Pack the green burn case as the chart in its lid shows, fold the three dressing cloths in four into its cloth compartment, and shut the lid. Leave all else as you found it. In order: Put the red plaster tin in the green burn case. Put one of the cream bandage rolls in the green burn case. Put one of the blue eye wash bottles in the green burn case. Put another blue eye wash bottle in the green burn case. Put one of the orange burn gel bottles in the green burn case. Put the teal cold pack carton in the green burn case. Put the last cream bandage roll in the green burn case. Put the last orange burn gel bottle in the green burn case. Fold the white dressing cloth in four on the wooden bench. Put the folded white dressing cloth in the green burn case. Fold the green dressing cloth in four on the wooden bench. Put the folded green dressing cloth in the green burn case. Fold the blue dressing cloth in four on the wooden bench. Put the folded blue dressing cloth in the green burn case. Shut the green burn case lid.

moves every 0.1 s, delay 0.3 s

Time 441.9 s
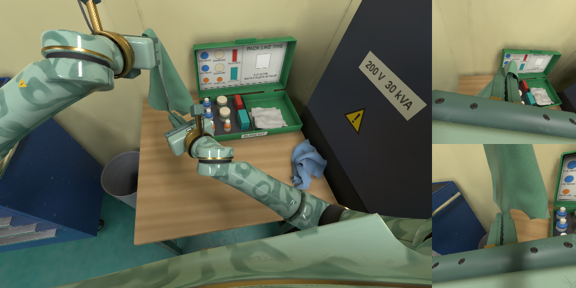C556 R468606344443525578581501558002e562610271 L463560358515537592599500484002e394566277 E489556

R501499499500500499500 L500500499499501501500
R503498499500499497500 L499501497498502503500
R506497498500497494500 L498503495498503505500
R509496498500496492500 L498504494497505506500
R512494498499495490500 L498505492496507508500
R513493497499495488500e516489519 L497506491495507510500
R514493497499494488500e516488520 L496507490495508510500
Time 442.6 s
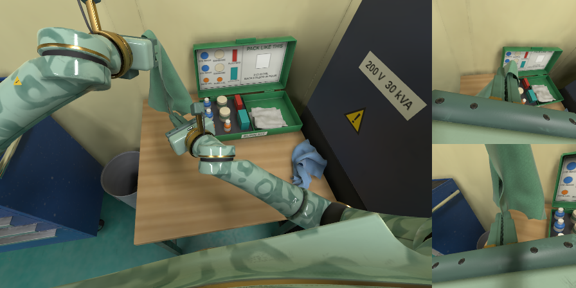C556 R470605343443528577580497560002e564609272 L462561357515540591598503482002e393565277 E489556

R515493498499494487500 L496507490495508510500
R515492498499494487500 L496507490495508510500
R515492498499494487500 L496506491495508510500
R515492497499494488500 L496506491495508510500
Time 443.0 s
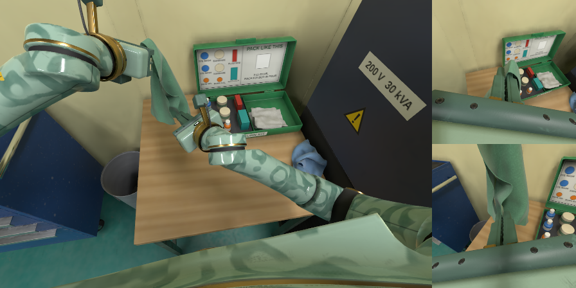C556 R476603342443539572573484566002e572604281 L461564353519548585594516470002e388560275 E489556

R515493498499494488500 L496507490495508510500
R515493498499495488500 L496507490495508510500
R515492498499495487500 L496507490495508511500
R515493498498494487500 L495507490495508511500
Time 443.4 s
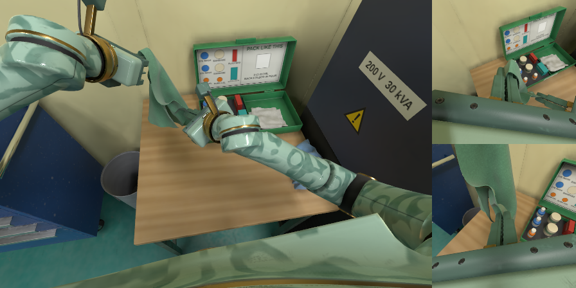C556 R481600342444548568565474572002e575601285 L459566350521556580588525459002e386557274 E489556

R515493498498494488500 L495507490495508510500
R515494499499494488500 L496508491495508510500
R514495499499495488500 L497510492495508510500
R513496500499495487500 L497512493495508510500
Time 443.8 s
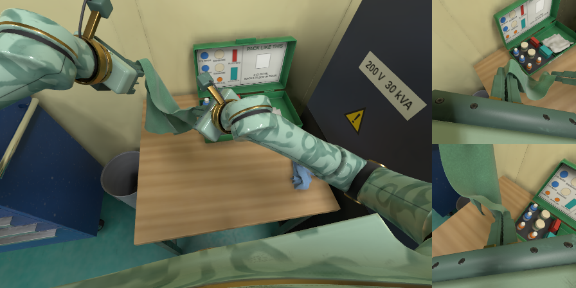C556 R487597341449559562553465577002e578596291 L457570346521564574578535447002e384554273 E489556

R513498500499494487500 L497513493495507510500
R513499501499494487500 L497513493495507510500
R513499501499494488500 L498514494495508510500
R513499501499495488500 L498514494495508510500
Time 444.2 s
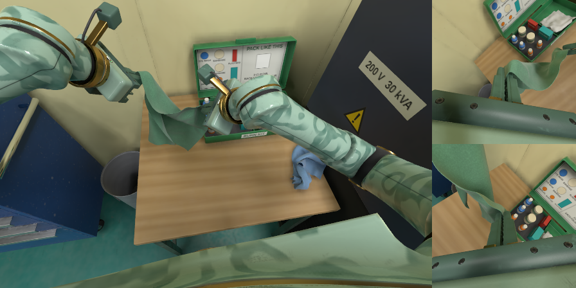C556 R493595340455568558540458581002e580591296 L456574342520572566565541436002e383551272 E489556

R513499501499495488500 L498514494495508510500
R513499501499494487500 L498514493495508511500
R513499501499494487500 L498514493495508511500
R513499501499495488500 L497514494495508510500
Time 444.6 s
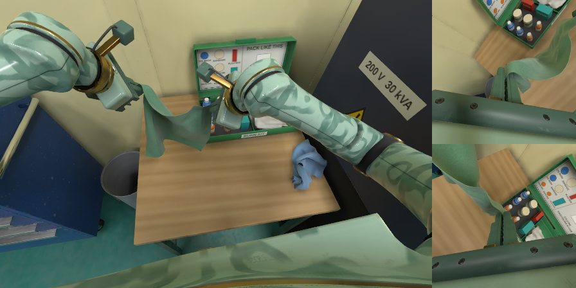C556 R499595341463576553525453585002e582585301 L455580340515579559551545427002e384551273 E489556

R513498501499495488500 L497513494495508510500
R513498501499494488500 L497513494495507510500
R514499501499494488500 L498513494495507510500
R512499501499495489500 L498513494495507509500
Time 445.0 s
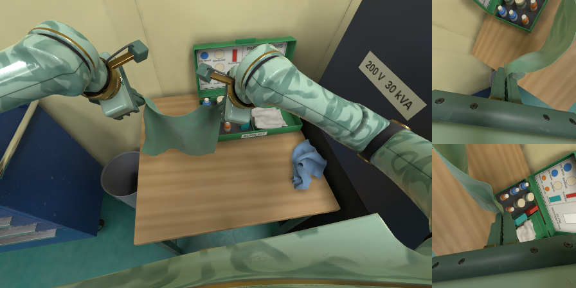C556 R504594341473583549510451587002e583580305 L454586337510585552535546418002e385550275 E489556

R510499501499496490500 L498510495496506508500
R507499500499497493500 L498507496497504506500
R505499500500498496500 L499504498498503504500
R503499500500499498500 L500502498
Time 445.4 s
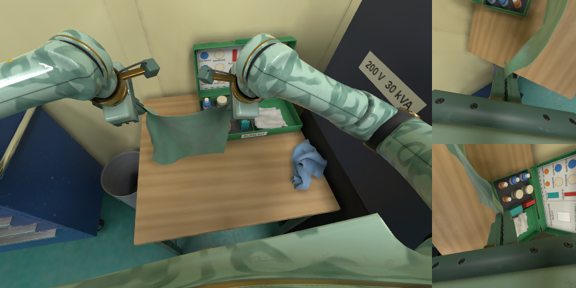C556 R509594342483587547494452588002e584575308 L452591335503589545520544412002e387550277 E489556

hold
hold
hold
hold
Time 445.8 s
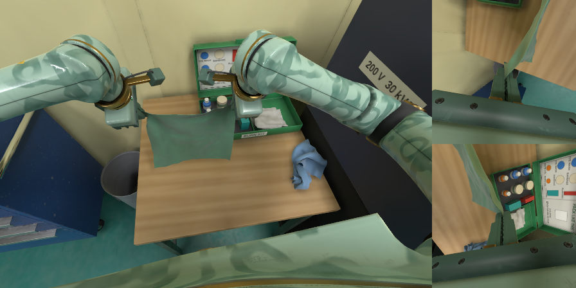C556 R512594342488588545488453588002e584572309 L452594334499591542513542410002e388549278 E489556

hold
hold
hold
hold
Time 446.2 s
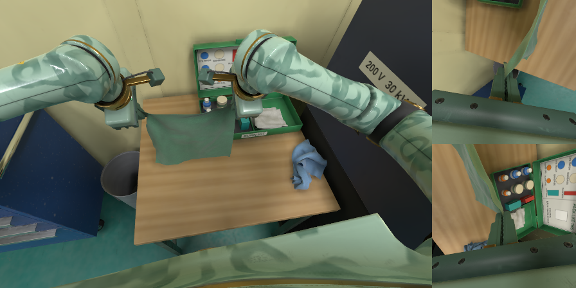C556 R512594342488588545488453588002e584572309 L452594334499591542513542410002e388549278 E489556

hold
hold
hold
hold
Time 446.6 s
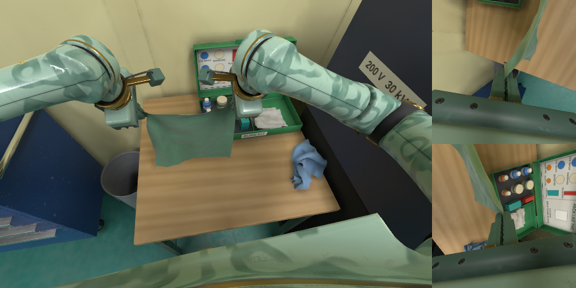C556 R512594342488588545488453588002e584572309 L452594334499591542513542410002e388549278 E489556

hold
hold
hold
hold
